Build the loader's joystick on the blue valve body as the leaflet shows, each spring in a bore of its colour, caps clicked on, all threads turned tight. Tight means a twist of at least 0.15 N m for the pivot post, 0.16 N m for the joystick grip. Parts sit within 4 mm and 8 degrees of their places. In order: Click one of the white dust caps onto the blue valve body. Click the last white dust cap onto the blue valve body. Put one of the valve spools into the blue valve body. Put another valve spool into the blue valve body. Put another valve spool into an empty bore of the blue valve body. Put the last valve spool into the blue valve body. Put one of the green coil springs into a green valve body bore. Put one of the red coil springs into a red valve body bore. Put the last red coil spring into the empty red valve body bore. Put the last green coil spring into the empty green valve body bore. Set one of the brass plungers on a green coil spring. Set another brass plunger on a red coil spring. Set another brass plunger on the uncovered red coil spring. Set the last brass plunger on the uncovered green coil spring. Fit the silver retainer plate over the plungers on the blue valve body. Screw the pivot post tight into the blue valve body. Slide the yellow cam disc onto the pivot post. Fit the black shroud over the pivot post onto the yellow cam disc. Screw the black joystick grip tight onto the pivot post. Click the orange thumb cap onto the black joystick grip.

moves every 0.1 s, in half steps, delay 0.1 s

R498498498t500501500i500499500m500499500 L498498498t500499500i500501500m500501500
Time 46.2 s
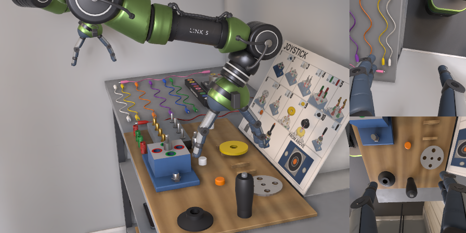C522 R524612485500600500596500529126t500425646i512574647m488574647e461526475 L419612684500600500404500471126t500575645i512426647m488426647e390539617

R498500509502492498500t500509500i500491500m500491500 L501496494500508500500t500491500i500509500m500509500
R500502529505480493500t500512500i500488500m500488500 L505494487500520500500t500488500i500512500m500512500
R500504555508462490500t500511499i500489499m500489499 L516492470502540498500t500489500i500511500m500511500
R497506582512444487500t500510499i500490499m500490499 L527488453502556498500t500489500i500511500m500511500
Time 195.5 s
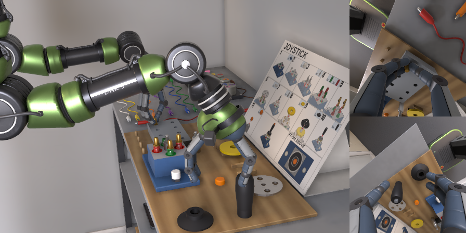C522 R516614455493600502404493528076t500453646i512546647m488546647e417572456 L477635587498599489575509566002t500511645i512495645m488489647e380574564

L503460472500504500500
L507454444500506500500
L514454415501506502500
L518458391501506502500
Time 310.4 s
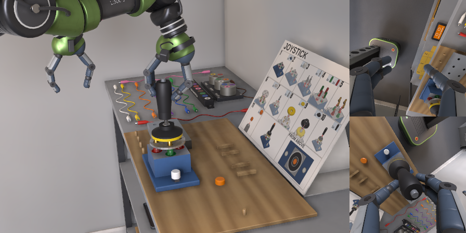C522 R490592523472596508407471524032t500475645i512524646m488524646e430528458 L423599568494600497591507540068t500543645i512458646m488458647e347558505

hold
hold
hold
hold
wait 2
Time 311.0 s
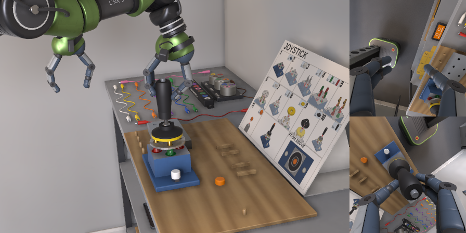C522 R489592523473596508407472524032t500475645i512524646m488524646e430528458 L423599568494600497591507540068t500543645i512458646m488458647e347558505

hold
R499498498
R501498498
R503498497
hold
R501500498
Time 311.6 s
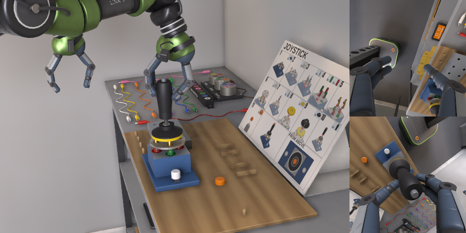C522 R490592523473596508407472524032t500475645i512524646m488524646e430528458 L423599568494600497591507540068t500543645i512458646m488458647e347558505

R499502496
R497506497
R497508497
R497510497
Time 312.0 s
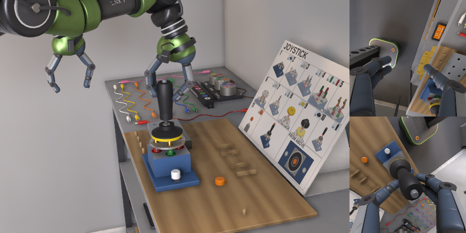C522 R490593523473596508407472524032t500475645i512524646m488524646e431528458 L423599568494600497591507540068t500543645i512458646m488458647e347558505

R499508498
R499508498
R499506498
R497504497
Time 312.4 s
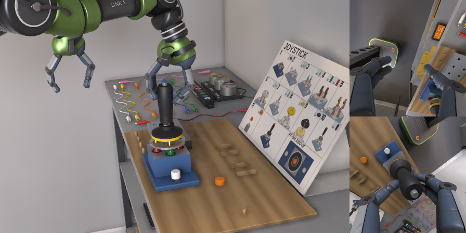C522 R490595523473596508407472524032t500475645i512524646m488524646e431527459 L423599568494600497591507540068t500543645i512458646m488458647e347558505

hold
R499498496501500498500
hold
hold
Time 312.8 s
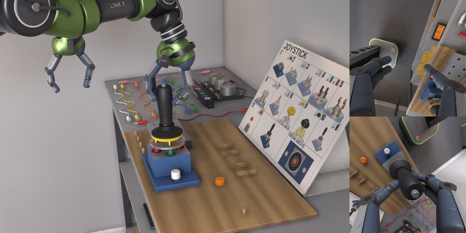C522 R490596523474596508407472523032t500475645i512525646m488524646e431527459 L422599568494600497591507540068t500543645i512458646m488458647e347558505

hold
R499498496500510500500
R499498496501522502500
R498498494501544502500
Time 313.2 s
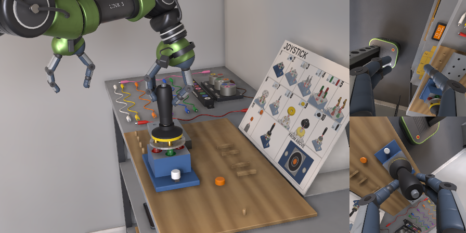C522 R490596523474596509407473526032t500475645i512525646m488524646e430528458 L423599568494600497591507540068t500543645i512458646m488458647e347558505

R498500492502568501500
R496500493502596501500
R494500493501618504500
R492500494501632504500
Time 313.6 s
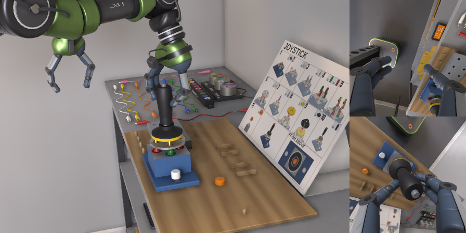C522 R490596522479596520426471560032t500475645i512525646m488524646e430528458 L423599568494600497591507540068t500543645i512458646m488458647e347558505

R492500494501640504500
R491500496501642502500
R491500498501642502500
R491500498501640502500
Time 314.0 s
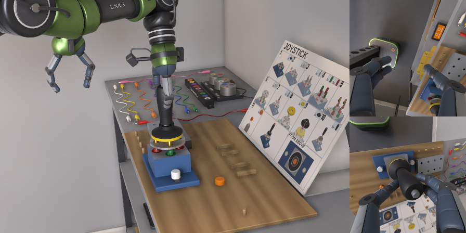C522 R489596522499595530491470595032t500475645i512525646m488524646e430528458 L423599568494600497592507540068t500543645i512458646m488458647e347558505

R492500500502640501500
R492500502502642501500
R493500504502642501500
R495500504502642501500
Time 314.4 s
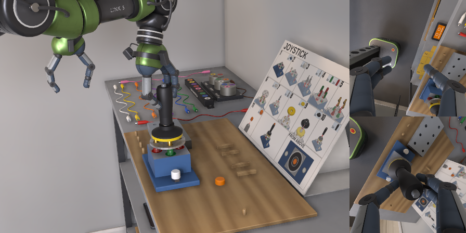C522 R489596522521595522562470572032t500475645i512525646m488524646e430528459 L422599568494600497591507540068t500543645i512458646m488458647e348558505

R495500505504642501500
R497500505504642501500
R499500504504642501500
R500500506504642499500
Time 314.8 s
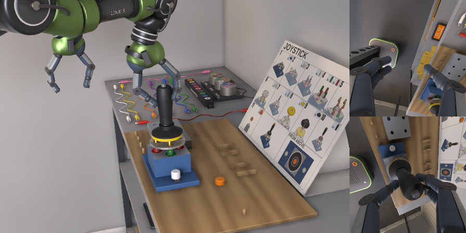C522 R488596523531595501595469504032t500475645i512525646m488524646e431527459 L422599568494600497591507540068t500543645i512458646m488458646e347558505

R502500506504642499500
R503500503504642499500
R505500503504642499500
R504500501502642499500
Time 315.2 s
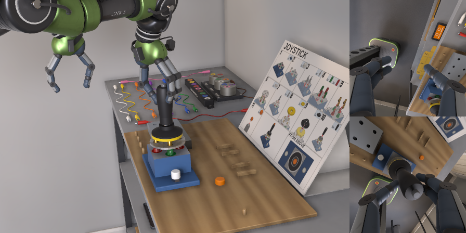C522 R489596524522595479568470434032t500475645i512525646m488524646e431526460 L423599568494600497591507540068t500543645i512458646m488458647e347558505

R506500500502642499500
R506500498501642498500
R506500498501638498500
R505500496501616498500
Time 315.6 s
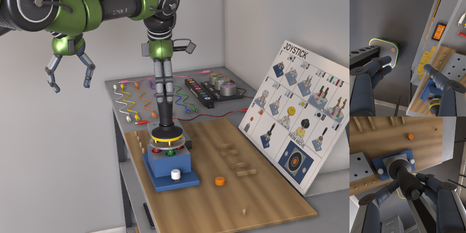C522 R489596524499595470499470405032t500475645i512525646m488524646e432526460 L423599568494600497591507540068t500543645i512458646m488458647e347558505

R503500497501588498500
R501500498501558498500
R499500498499536498500
R499500498500520500500
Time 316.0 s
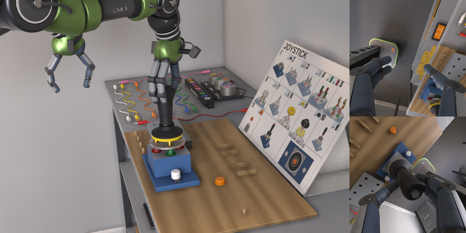C522 R490596524486596475453471417032t500475645i512525646m488524646e431526460 L422599568494600497592507540068t500543645i512458646m488458647e347558505

hold
hold
hold
hold
R499498498500500500500
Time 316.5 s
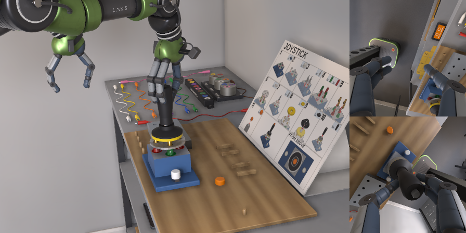C522 R490596524484596476448471420032t500475645i512525646m488525646e432526460 L423599568494600497591507540068t500543645i512458646m488458647e348558505

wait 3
R498500499500496500500t500506499i500493498m500493498
R498500499500492500500t500501500i500499500m500499500
R498500499500486500500t500499500i500501500m500501500
R497500497498478501500t500497500i500502500m500502500
R495500497498462501500t500496500i500503500m500503500
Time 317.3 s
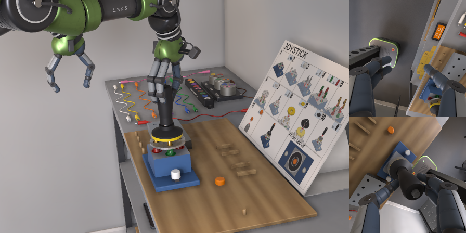C522 R490596524485596475450471418035t500474645i512527647m488526647e431526460 L423599568494600497591507540068t500543645i512458646m488458647e348558505

R495498497500442500500
R493496498500412500500
R491496498500384500500t500499500m500501500
R491496498500366500500t500499500
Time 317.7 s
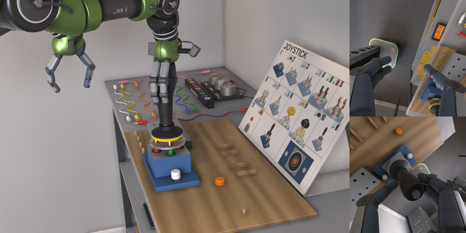C522 R489596524493595471477470407041t500471645i512529647m488529647e431526460 L423599568494600497591507540068t500543645i512458646m488458647e347558505

R491496498500358500500t500499500
R493496496500356500500
R492498494500354500500
R494498493500354500500
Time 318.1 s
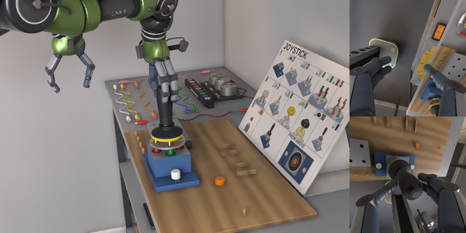C522 R489596524516595474549469418042t500470645i512529647m488529647e431526460 L423599568494600497591507540068t500543645i512458646m488458647e347558505

R493500491501354502500
R496498493501356502500
R497498490501356502500
R498498492498356501500
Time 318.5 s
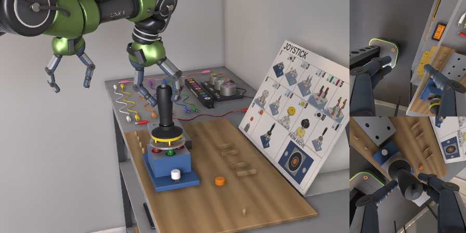C522 R489596523531595494593469482042t500470645i512529647m488529647e430527459 L423599568494600497591507540068t500543645i512458646m488458647e347558505

R498498492498354501500
R500498492498354501500
R500498492498354501500
R502498493498356501500
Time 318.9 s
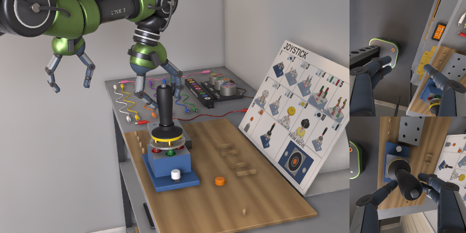C522 R489596523525595519576469557042t500470645i512529647m488529647e430528459 L423599568494600497591507540068t500543645i512458646m488458647e347558505

R503498495498356501500
R503498495498356499500
R503498495498354499500
R501498498498354499500
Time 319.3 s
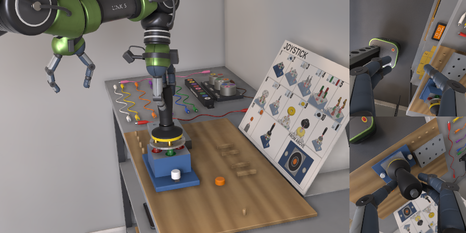C522 R489596523503595531510469595042t500470645i512529647m488529647e431527459 L423599568494600497591507540068t500543645i512458646m488458647e347558505

R502498499498354499500
R502498499499354498500
R502498499499354498500
R502498499499356498500
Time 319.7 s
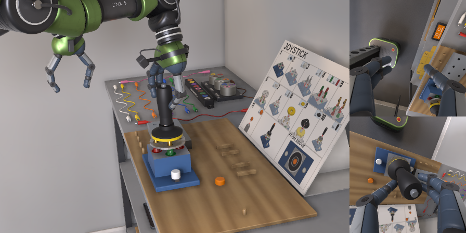C522 R490596523480595523436470571042t500470645i512529647m488529647e431526459 L423599568494600497591507540068t500543645i512458646m488458646e347558505

R501498502499356498500
R501498502499356498500
R499498504499360498500
R499498502499382498500
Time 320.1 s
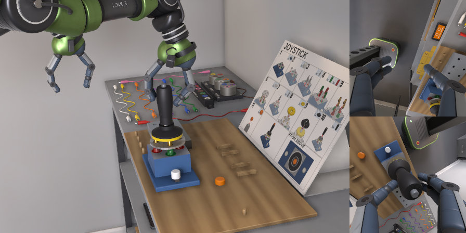C522 R490596523470595500405470500042t500470645i512529647m488529647e431526459 L423599568494600497591507540068t500543645i512458646m488458647e347558505

R499498502499410498500
R499498498501440498500
R499498498502464499500
R499498496502482499500
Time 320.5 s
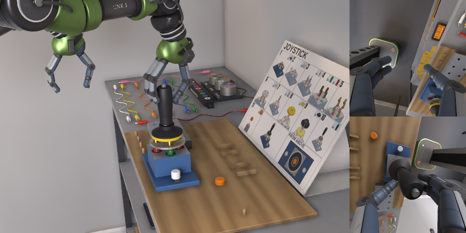C522 R490596524476596483420470448042t500470645i512529647m488529647e431526460 L423599568494600497591507540068t500543645i512458646m488458647e347558505

hold
R497498497500498500500
hold
hold
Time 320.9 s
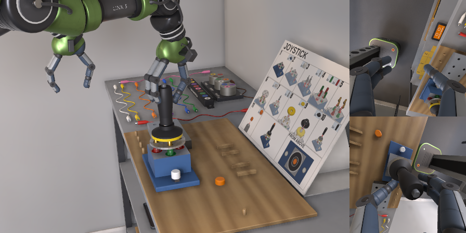C522 R490596524477596482425471441042t500470645i512529647m488529647e431526459 L423599568494600497591507540068t500543645i512458646m488458647e347558505

hold
Rt500505500i500495500m500495500
R499498496500502500500
R499498496500504500500t500505500i500495500m500495500
R499498496500506500500t500499500i500499500m500494500
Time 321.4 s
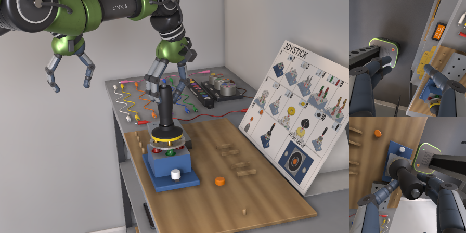C522 R490596524477596482424471442036t500473645i512527647m488526647e431526460 L423599568494600497591507540068t500543645i512458646m488458647e347558505

R499498496500512500500t500504499i500496499m500496499
R499498496500520500500t500509497i500492498m500493498
R501498496500538500500t500512496i500491497m500492497
R500498494500560500500t500511497
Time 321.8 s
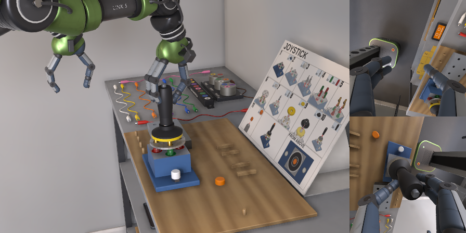C522 R490596523475596484420470448033t500474645i512525647m488524647e431526460 L423599568494600497591507540068t500543645i512458646m488458647e347558505

R500498492500592500500t500511497i500491498m500491497
R499496490500618500500
R497496490500636500500t500512497
R497498490500642500500
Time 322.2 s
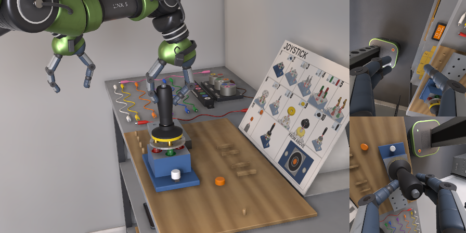C522 R490596523470595499405470495033t500475645i512525647m488524646e432526459 L423599568494600497591507540068t500543645i512458646m488458647e347558505

R495498491500644500500m500490498
R493498491500644500500i500491497
R492498492500644500500i500490497m500490497
R492498494500644500500
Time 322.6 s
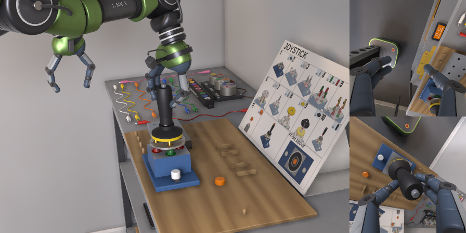C522 R490596523479595522432470567032t500474645i512524646m488524647e431527459 L423599568494600497591507540068t500543645i512458646m488458647e347558505

R490498494500644500500
R491498496500644500500
R491498496501644502500
R491498498501644502500
